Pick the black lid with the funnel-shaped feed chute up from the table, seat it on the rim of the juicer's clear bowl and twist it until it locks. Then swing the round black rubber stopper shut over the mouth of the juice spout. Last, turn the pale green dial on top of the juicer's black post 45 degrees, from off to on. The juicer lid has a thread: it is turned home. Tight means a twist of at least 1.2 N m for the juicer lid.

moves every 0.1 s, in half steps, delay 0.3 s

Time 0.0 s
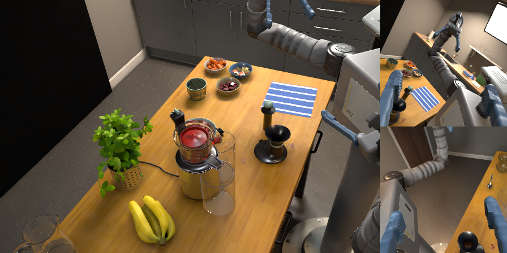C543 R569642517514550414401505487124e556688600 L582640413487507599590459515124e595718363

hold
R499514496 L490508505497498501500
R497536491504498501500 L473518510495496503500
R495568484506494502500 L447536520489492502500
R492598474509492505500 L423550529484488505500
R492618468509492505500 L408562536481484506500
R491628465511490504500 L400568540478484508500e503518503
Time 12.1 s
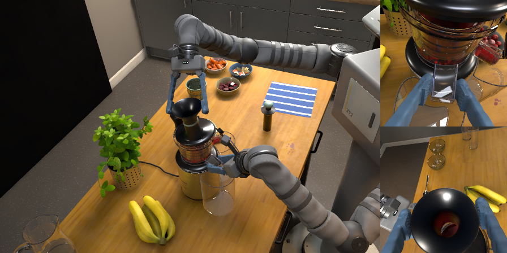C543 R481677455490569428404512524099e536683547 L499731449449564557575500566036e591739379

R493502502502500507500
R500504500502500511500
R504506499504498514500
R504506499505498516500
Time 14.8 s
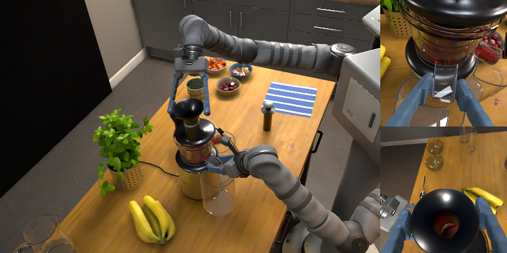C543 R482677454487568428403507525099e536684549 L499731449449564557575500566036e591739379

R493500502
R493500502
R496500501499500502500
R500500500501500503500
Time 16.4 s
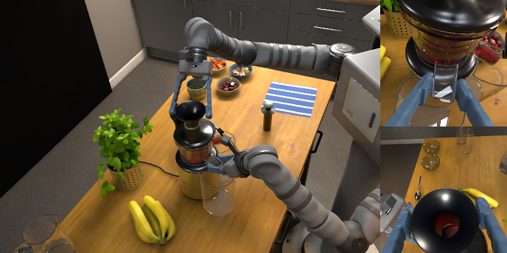C543 R483679454482568429403500525099e535688551 L499731449449564557575500566036e591739379

R498504499502506501500
R496502501500516500500
R491502501500526500500
R489502501500532500500
R489502502500536500500
R489502502502540501500
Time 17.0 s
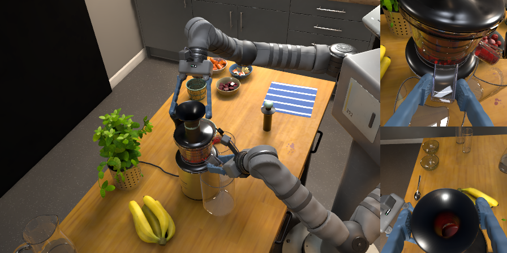C543 R483679454480568430404500528099e535688551 L499731449449564557575500566036e591739379

R488502504502540501500
R488502504502542501500
R487502506502542501500
R487502506502544501500
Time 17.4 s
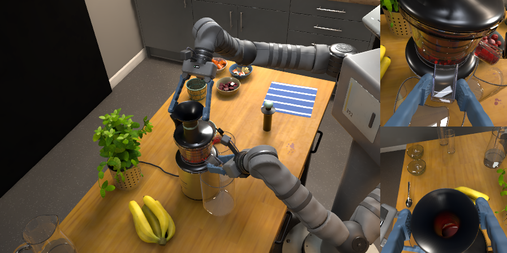C543 R481679454469568434410500543099e536688552 L499731449449564557575500566036e591739378

R487500508502544501500
R487500508501544503500
R489500507501538503500e504476495
R491500508500534500500e505474497
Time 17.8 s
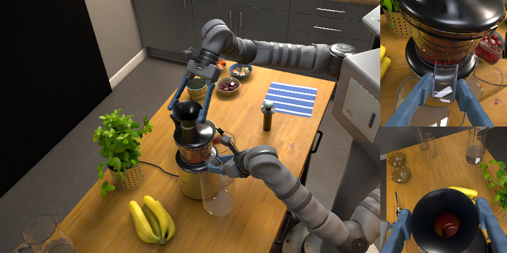C543 R479679455455568443422500563099e536687552 L499731449449564557575500566036e591739378

R492502506500526500500e503478497 L503500505
hold
R491502503
L506500508
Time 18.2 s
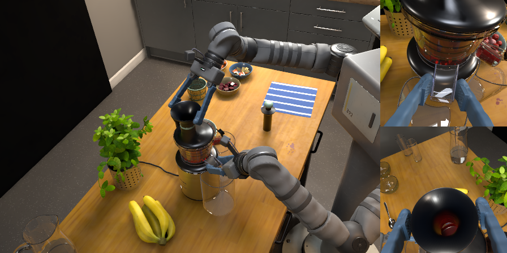C543 R478679456446568451433500574099e536684551 L499731448449564557575501566036e591739378

hold
hold
R496502501500506500510 L503500503
R500500500500502500526 L502500501500500500500
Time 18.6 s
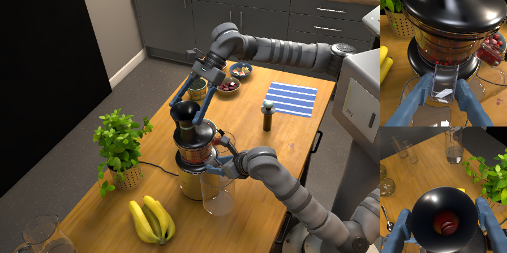C543 R478679456443568454437500577098e536682552 L498731448449564557575501566036e591739378

R500500500500500500500 L500500500
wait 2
R503500503
R516498514
R535498529500500500497
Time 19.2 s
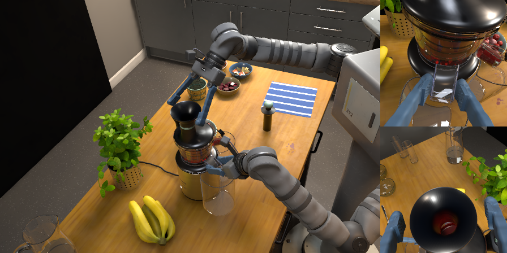C543 R478679456443568454436500577124e536682552 L499731448449564557575501566036e591739378

R560496548
R580502563497500501471
R589518568489498507500
R588540564481496513460
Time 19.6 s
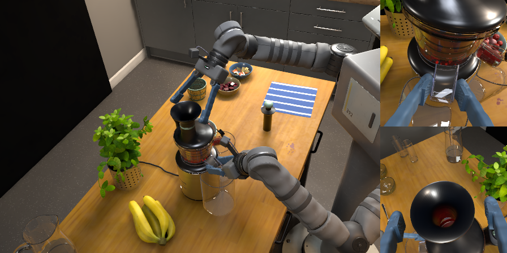C543 R482679459443568454437500577124e537682554 L499731448449564557575501566036e591739378

R578558552475494517465
R567570539470492521460
R559576531467492523465e545636593
R554580527465492522460
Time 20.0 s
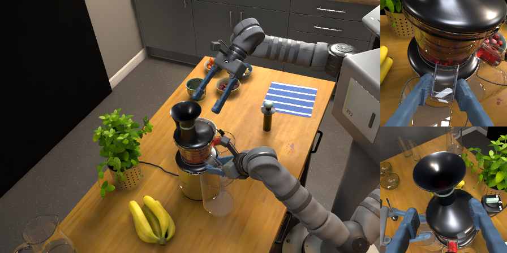C543 R496682470440561448436502577066e539688570 L499731448449564557575501566036e591739378

R540582518468492521474
R521584507473492518500
R494576494483494513500
R472566482
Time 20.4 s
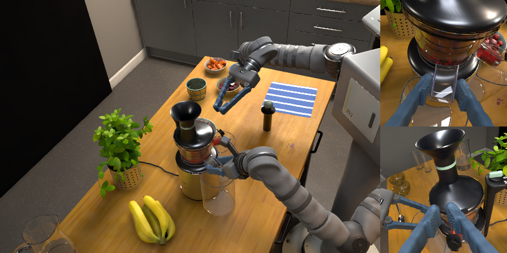C543 R505694475436544437433507574009e546710586 L499731448449564557575501566036e591739378

R465550480
R470536482
R480520491
R491510495
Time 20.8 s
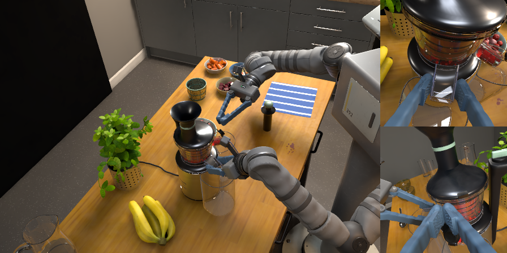C543 R505708474435530430429509570000e555727594 L499731448449564557575501566036e591739378

hold
hold
hold
R502506501
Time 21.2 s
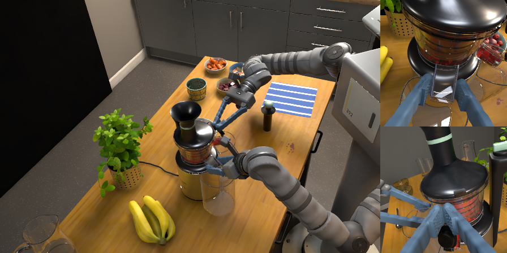C543 R502712472435530430429509570000e555731592 L499731448449564557575501566036e591739378

R504510501
R513506506501500498500
R521500511501502496500
R530502517504504493500
R534508518508506490500
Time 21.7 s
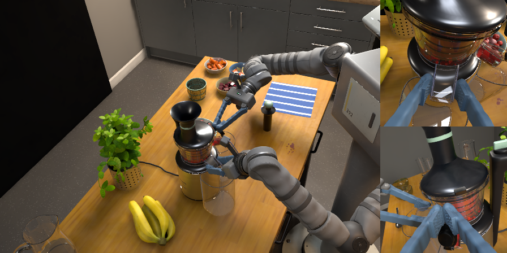C543 R502712472435530430429509570000e555731592 L499731448449564557575501566036e591739378

R537522517511506487500
R535534516512508483500
R528544511515510482500
R518544508515510482500
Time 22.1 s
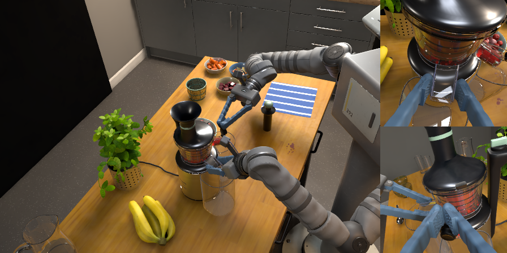C543 R507712475434533433431510572000e556729593 L499731448449564557575501566036e591739378

R516546508517512480500
R512548508520512479500
R504552506520512479500
R497558501517510480500
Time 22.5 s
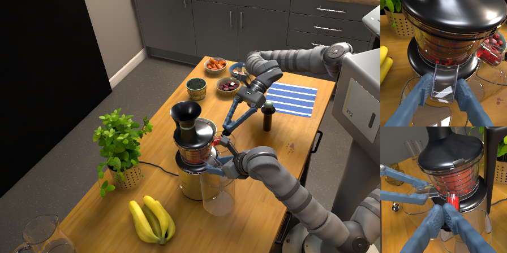C543 R512719477435545439436511576000e554726592 L499731448449564557575501566036e591739378

R494558500516508484500e484486480
R491552497513506487500e487484487
R485542493e492486491
R479534489e496494494
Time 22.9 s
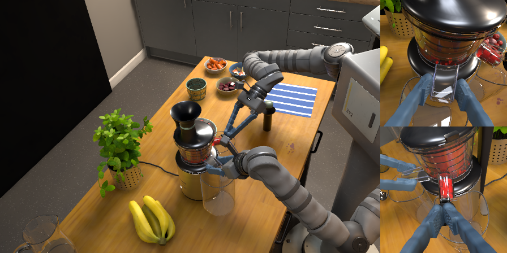C543 R512727478437558448442510581000e550723588 L499731448449564557575501566036e591739378

R477522488e496500494
R480510489e496500492
R485502493
R487500494
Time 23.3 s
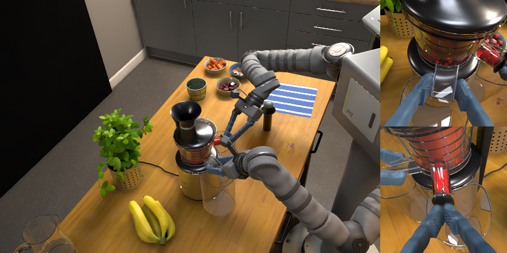C543 R509735476439564453445508583000e548721586 L499731448449564557575501566036e591739378

R487500494
hold
hold
hold
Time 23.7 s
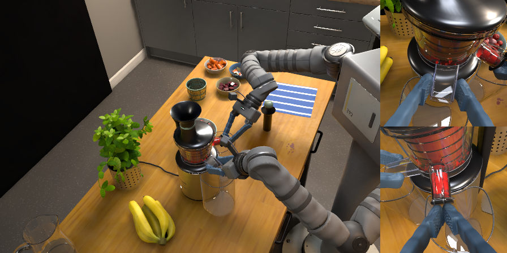C543 R508736475439564453445508583000e548721585 L499731448449564557575501566036e591739378

R507488504
R521472513500500500497
R530442531499498504507
R526422547501494504514
R498408556499490508500
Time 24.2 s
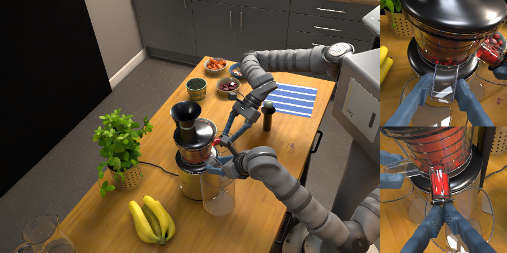C543 R508736475439564453445508583000e548721585 L499731448449564557575501566036e591739378

R468404557501488511523
R445404555500488513500
R435406550500488513509
R425408536501488511500
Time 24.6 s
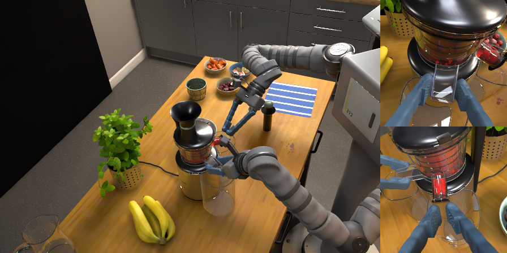C543 R511724482438562452443507582014e550715591 L499731448449564557575501566036e591739378

R414414517501488511506
R403426495499488508500
R397438474499490504506
R393448460499492502500
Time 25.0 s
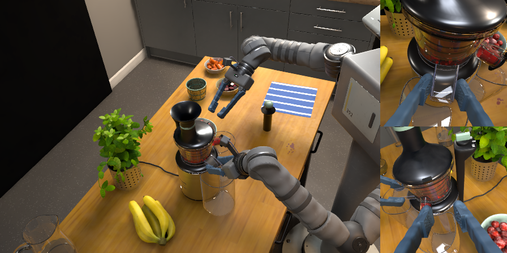C543 R503710490438558448437503578032e554709598 L499731448449564557575501566036e591739378

R396456452499494502500
R412466455499494502500
R432474464
R459484478
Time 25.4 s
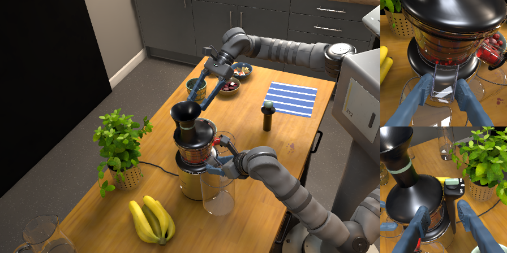C543 R484696488440557443431501573044e548705590 L499731448449564557575501566036e591739378

R480494491499500502503
hold
hold
R500500500
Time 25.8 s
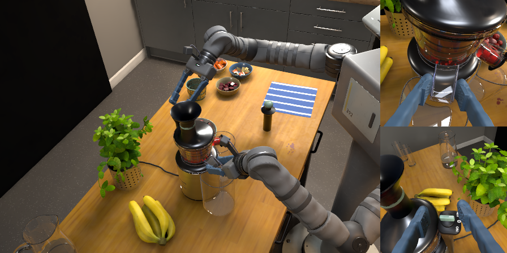C543 R472691482442557441429501571044e542702580 L499731448449564557575501566036e591739378

hold
hold
hold
R494516494
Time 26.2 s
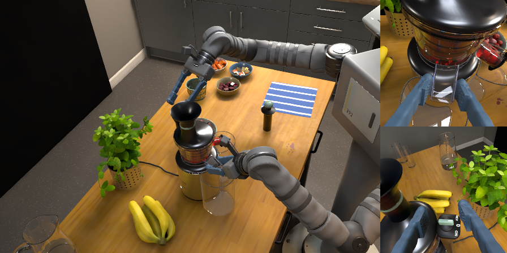C543 R470691481441556441429500571047e542702579 L499731448449564557575501566036e591739378

R487530487500500500496
R487536487
R494528494500500500491
R499518497
R500510500
hold
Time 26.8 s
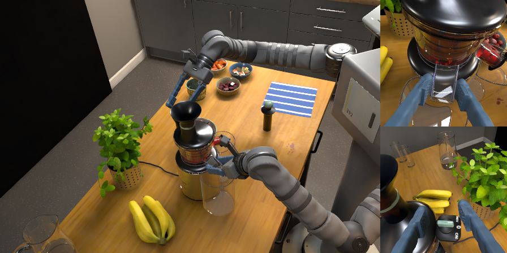C543 R468694480441556441429500571044e542704578 L499731448449564557575501566036e591739378

hold
hold
R500500500500500500474
hold
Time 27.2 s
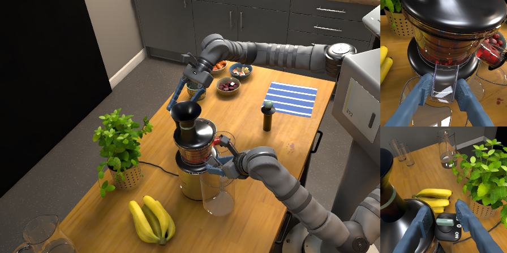C543 R468697479441556441429500571038e542705579 L499731448449564557575501566036e591739378

hold
hold
hold
hold
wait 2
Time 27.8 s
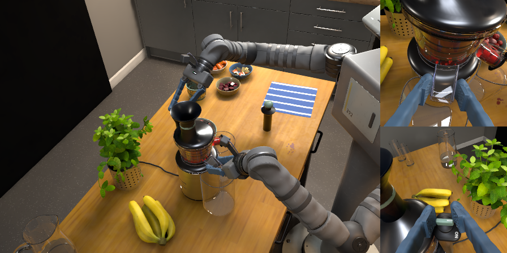C543 R468697480441556441429500571023e542705579 L499731448449564557575501566036e591739378

R499500502500508500500
R499500502500518500500
R499500504500530500500
R496500505500536500500
R498500506500540500500
R498500506500540500500e490466480
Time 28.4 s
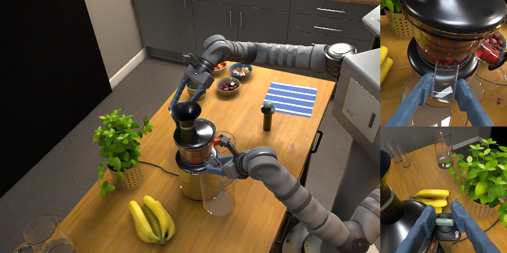C543 R468697480438556445434500575023e542705578 L499731448449564557575501566036e591739378

R498500506500540500500e492452478
R498500506500540500500e493442477
R498500506501542498500e494436473
R498500506501542498500e494436466
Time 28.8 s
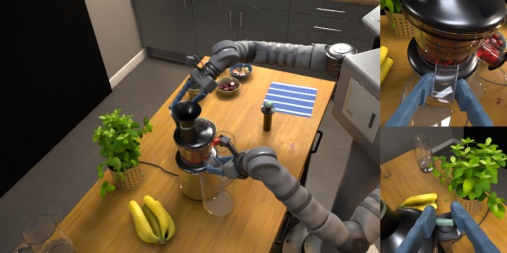C543 R468697480426556461453500588023e541701576 L499731448449564557575501566036e591739378

R500502506500542500500e498426463
R500502506500540500500e502422463
R500502506498534499500e503428465
R501500504499526497500e504444470
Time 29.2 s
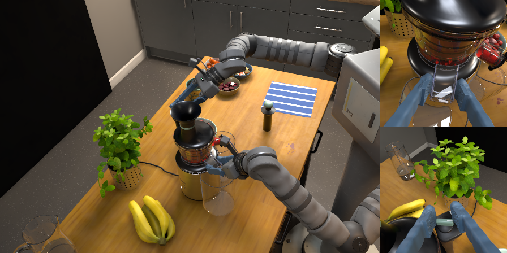C543 R467697481419556481477499597023e539691571 L499731448449564557575501566036e591739378

R501500504498516499500e504468482
hold
hold
hold
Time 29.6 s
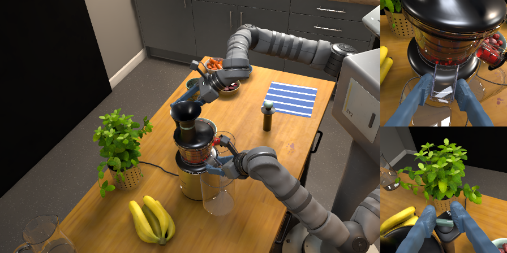C543 R467697482417556496495500600022e540679565 L499731448449564557575501566036e591739378

R504500501501500498500
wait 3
R502500501500500500520 L500500500500500500524
R500496500e504488501 L501498498
R501478504e509468503 L510484489
R505456510500500500531e518448508 L520464477500500500529
R525432527e533426526 L537430460
